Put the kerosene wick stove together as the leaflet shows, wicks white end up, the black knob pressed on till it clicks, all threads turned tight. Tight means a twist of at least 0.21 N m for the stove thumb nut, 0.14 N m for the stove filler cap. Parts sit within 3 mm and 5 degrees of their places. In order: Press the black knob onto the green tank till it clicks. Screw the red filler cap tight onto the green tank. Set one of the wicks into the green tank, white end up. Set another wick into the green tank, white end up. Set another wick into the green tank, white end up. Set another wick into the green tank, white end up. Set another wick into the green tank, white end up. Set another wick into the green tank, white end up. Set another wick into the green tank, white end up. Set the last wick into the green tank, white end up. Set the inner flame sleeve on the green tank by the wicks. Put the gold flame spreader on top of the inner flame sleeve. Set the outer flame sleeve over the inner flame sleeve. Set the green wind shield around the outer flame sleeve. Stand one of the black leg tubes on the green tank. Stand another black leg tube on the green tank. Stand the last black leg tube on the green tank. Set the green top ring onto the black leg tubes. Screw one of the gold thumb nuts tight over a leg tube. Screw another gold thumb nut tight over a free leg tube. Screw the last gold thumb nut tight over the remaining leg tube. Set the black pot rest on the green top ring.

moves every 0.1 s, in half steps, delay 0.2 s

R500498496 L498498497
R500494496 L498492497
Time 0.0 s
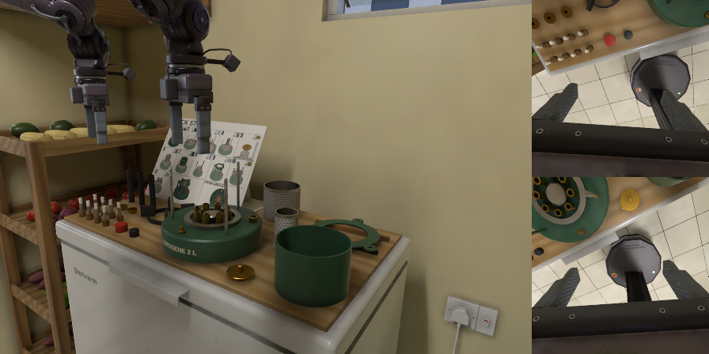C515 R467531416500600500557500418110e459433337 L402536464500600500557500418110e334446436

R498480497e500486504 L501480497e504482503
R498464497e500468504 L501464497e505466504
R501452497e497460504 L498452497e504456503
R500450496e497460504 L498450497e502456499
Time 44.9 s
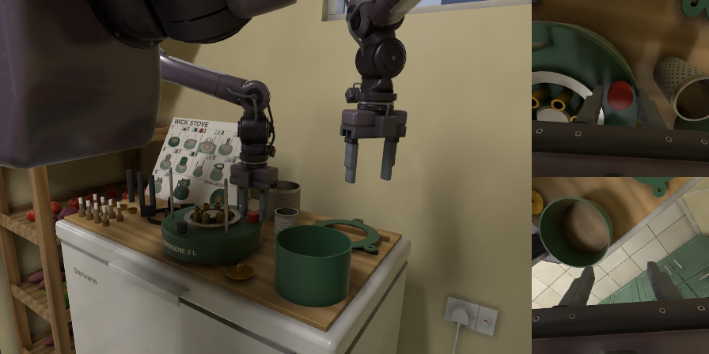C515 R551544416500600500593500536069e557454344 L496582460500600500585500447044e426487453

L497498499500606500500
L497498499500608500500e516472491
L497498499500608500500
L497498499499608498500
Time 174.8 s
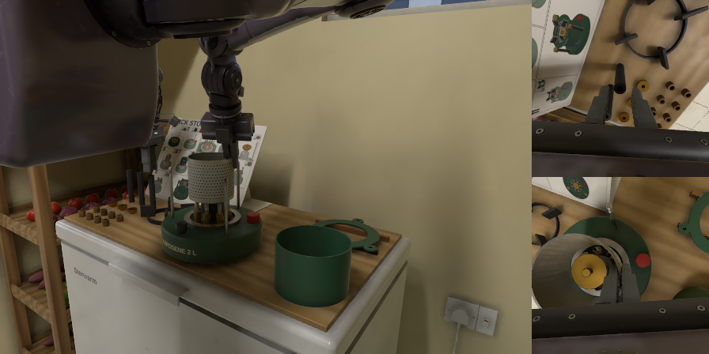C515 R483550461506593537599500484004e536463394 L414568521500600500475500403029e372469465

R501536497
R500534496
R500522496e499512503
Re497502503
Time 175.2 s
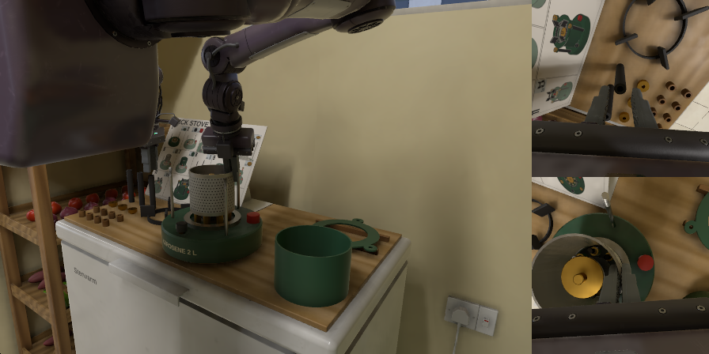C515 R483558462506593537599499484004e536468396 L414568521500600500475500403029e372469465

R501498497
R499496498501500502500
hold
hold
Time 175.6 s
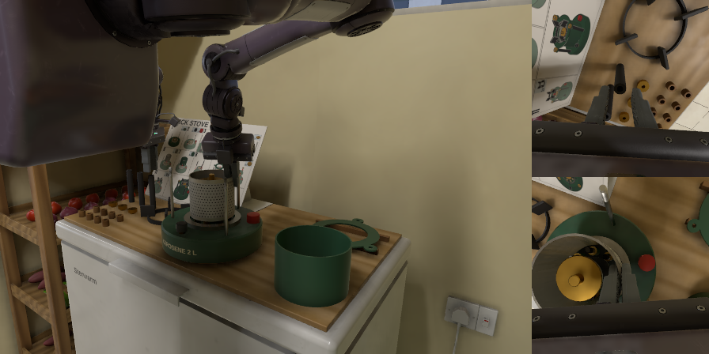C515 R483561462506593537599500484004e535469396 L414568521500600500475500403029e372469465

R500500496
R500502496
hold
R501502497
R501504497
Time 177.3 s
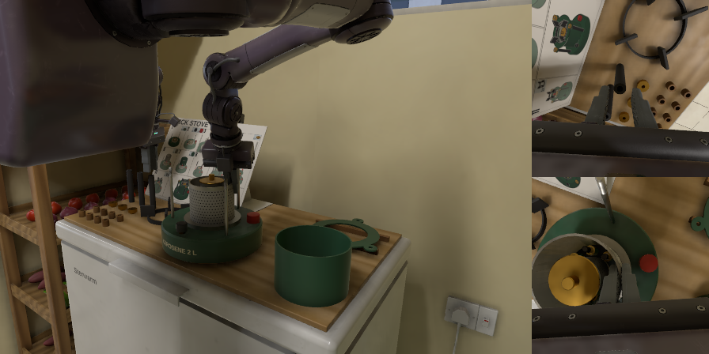C515 R483565462507592538599500484004e535472397 L414568521500600500475500403029e372469465

hold
R500498496
R500492496
R501474497
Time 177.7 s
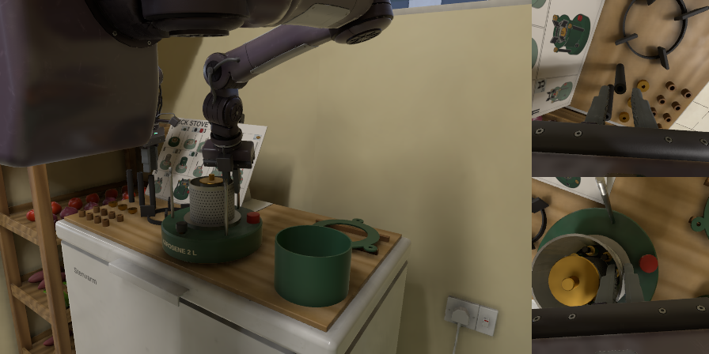C515 R483565462506593537599500484010e535472397 L414568521500600500475500403029e373469465

R501456497e502474495
R502450495e505472491
R503452490500498500500e508474488
R511466474496488501500
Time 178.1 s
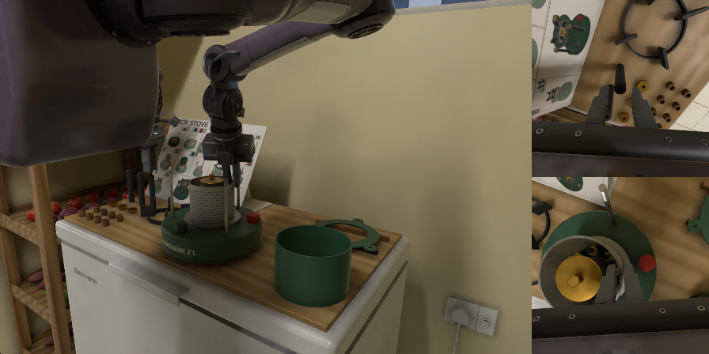C515 R483561462506592538599500484010e536469396 L414568521500600500475500403029e373469465

R520480458492480501500
R527492444491472499500
R532500434489468500500
R535504430487466501500
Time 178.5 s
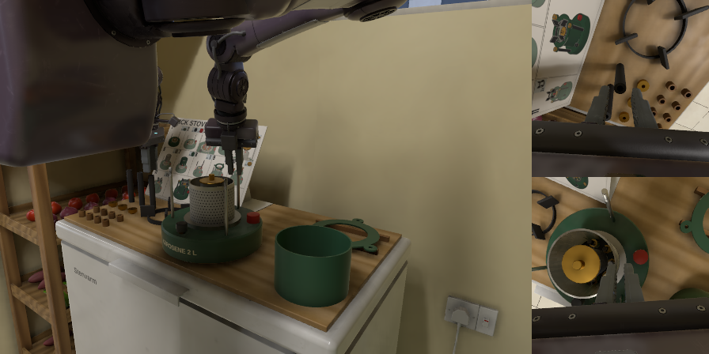C515 R485552457503594535600500493010e540464391 L414568521500600500475500403029e373469465

R533506431488466498500e536496445
R533508431488466498500e529492448
R533510431488466496500
R535512430488466496500
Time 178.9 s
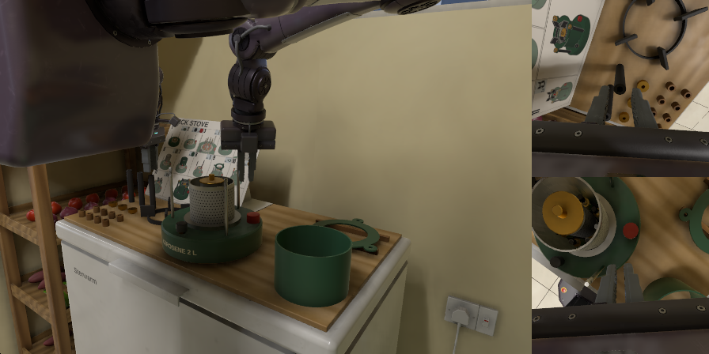C515 R493553443495596527598500518010e549463378 L414568521500600500475500403029e373469465

R535514430488466496500
R537516429490466496500
R537516431491466493500
R535516432491466493500
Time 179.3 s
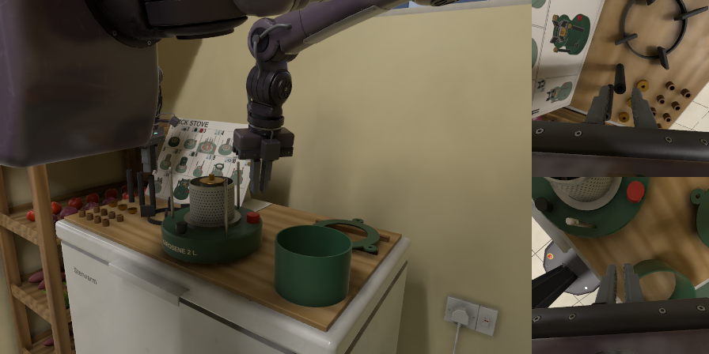C515 R500556428492598517590500543010e555463366 L414568521500600500475500403029e373469465

R535518430491466493500
R535522430490466491500e506502467
R536526434490466491500e505502470
R534528439493468492500e506508467
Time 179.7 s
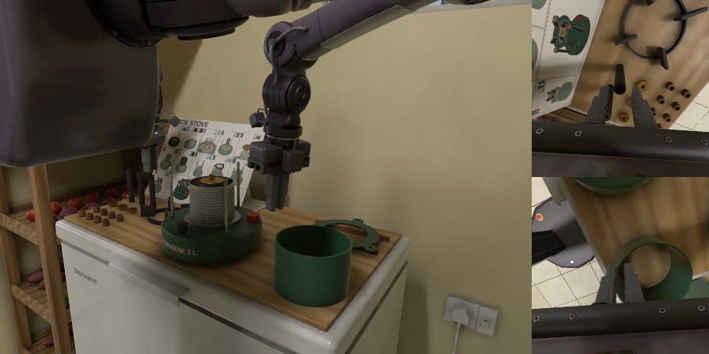C515 R508560413494599508576500565010e558465355 L414568521500600500475500403029e373469465

R529532448495474493500
R517534467498484494500
R506530487
R501518497
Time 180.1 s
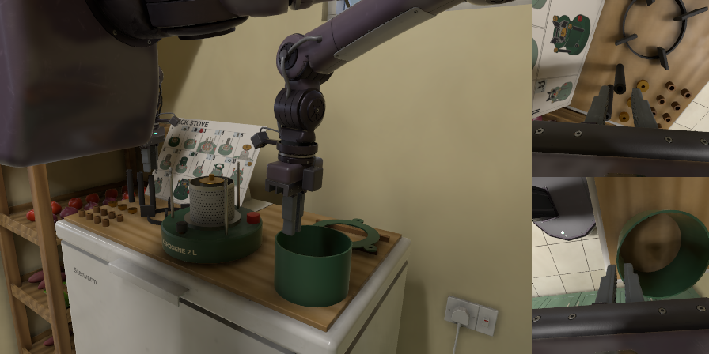C515 R516566400498600501558500581010e560467347 L414568521500600500475500403029e373469465

hold
R497498499
R497498497500500500500
R499502498500500500503
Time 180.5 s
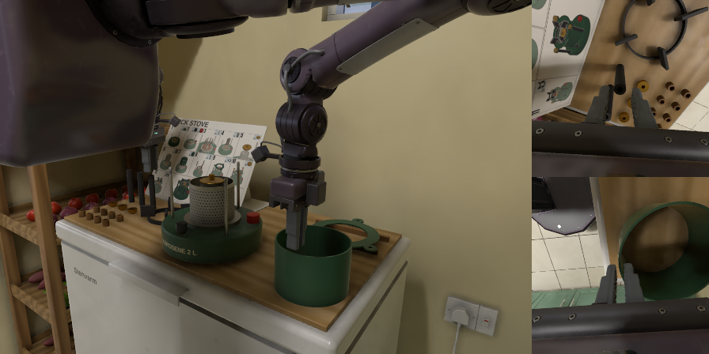C515 R517571398500600501556500583010e560469347 L414568521500600500475500403029e373469465

R499518498
R497536499497500499500e500526522
R497542499e500532517
R499538498e498522518
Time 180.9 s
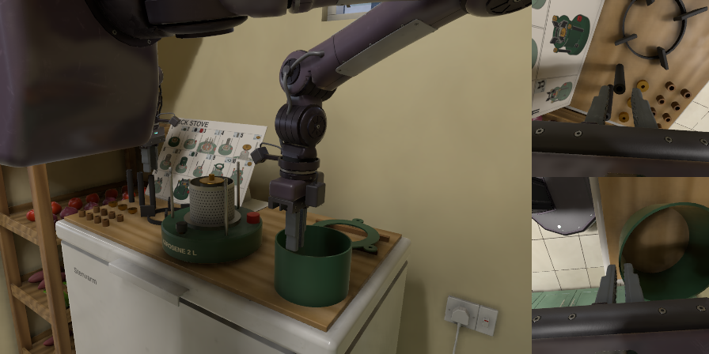C515 R516572398500600501556500583010e560469348 L414568521500600500475500403029e373469465

R499520498
R499504498
R499500496
hold
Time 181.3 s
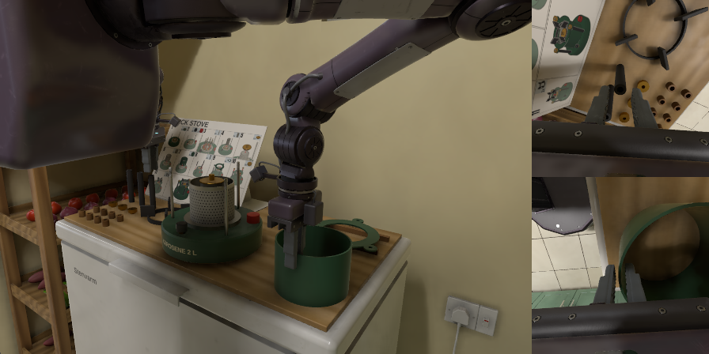C515 R516580399500600499556501583013e560474351 L414568521500600500475500403029e373470465

hold
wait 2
R497498499
hold
hold
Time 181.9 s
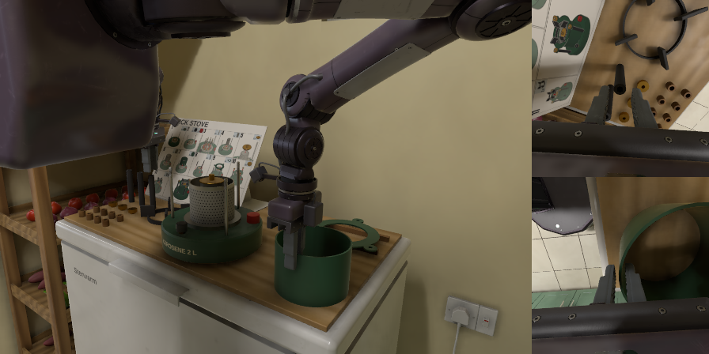C515 R516580399500600499556500583013e560474351 L414568521500600500475500403029e373470465

hold
R499500498500500500488
hold
hold
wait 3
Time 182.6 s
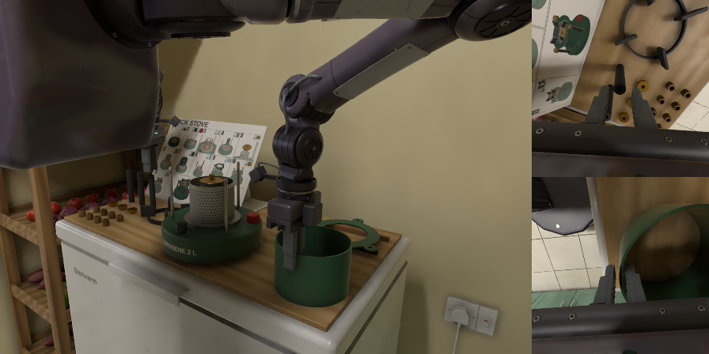C515 R516580399500600499556501583007e560474352 L414568521500600500475500403029e373470465

hold
R499498498
R499496498
R499492498
R499472498
R499448503502500499500
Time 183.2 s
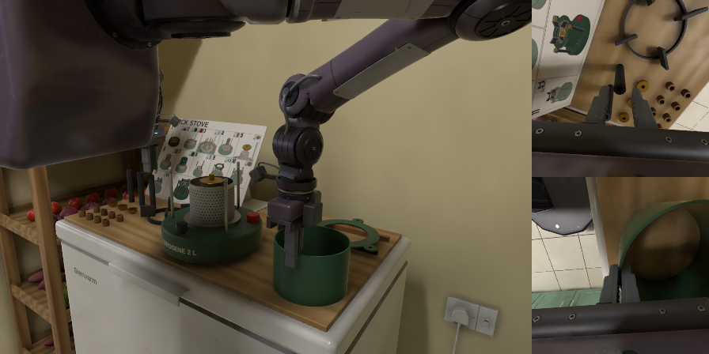C515 R516580399500600499556500583003e560474352 L414568521500600500475500403029e373470465

R495424519
R490410534
R485410549e490458539
R481418561e481442555
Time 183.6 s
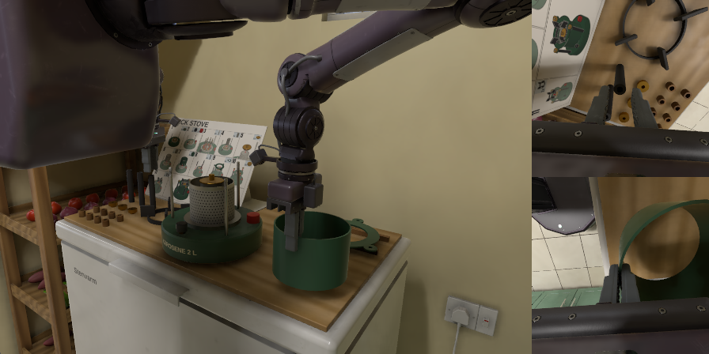C515 R516570400500600500556500583003e560470350 L414568521500600500475500403029e373470465

R475424568e471432563
R470428570e463428564
R463432569e459440564
R456436567e453444562
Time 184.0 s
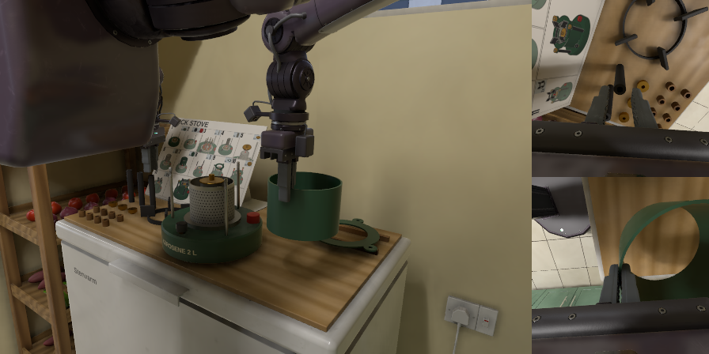C515 R512552413500600499556501583003e556458360 L414568521500600500475500403029e373470465

R449442566e445446563
R442446564e445456561
R431454560e441468562
R425460554e430462558
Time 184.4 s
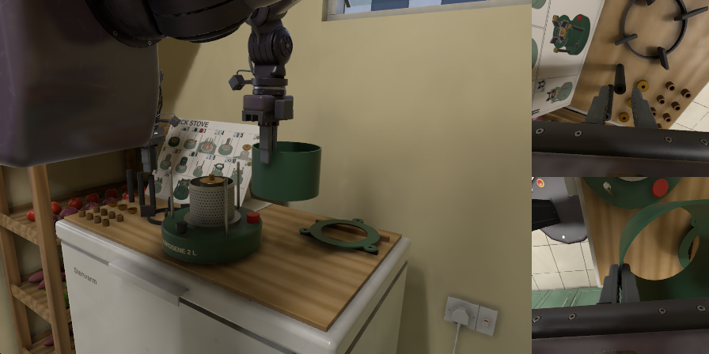C515 R502538429500600499556501583003e545445374 L414568521500600500475500403029e373469465

R416468544e427468555
R409476536e432486555
R405492527e434500556
R406510518e436512556
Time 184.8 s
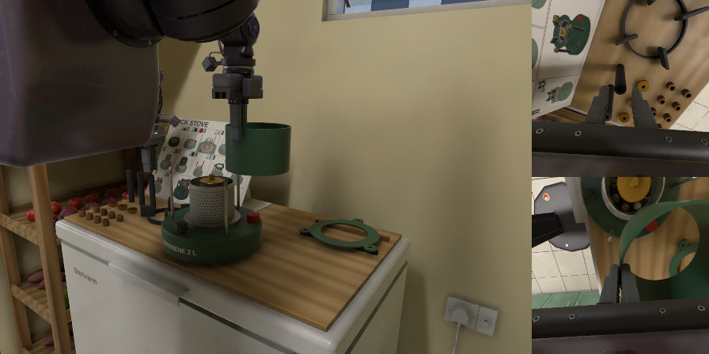C515 R488530440500600499556501583003e531437386 L414568521500600500475500403029e373469465

R418532511e445522550
R435552504
R461572500
R486586497
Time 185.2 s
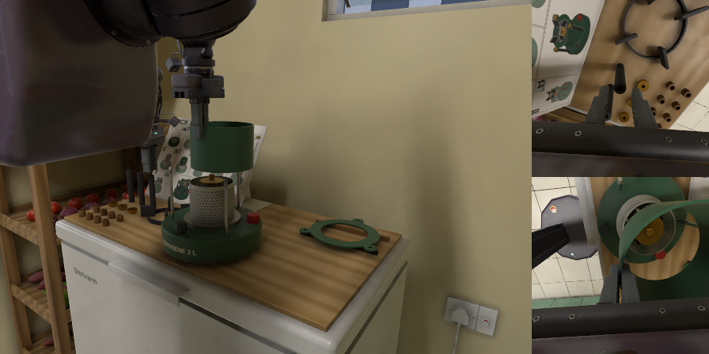C515 R467530446500600499556501583003e517439398 L414568521500600500475500403029e373469465

R499590496
R501582497
R501564497
R500544496
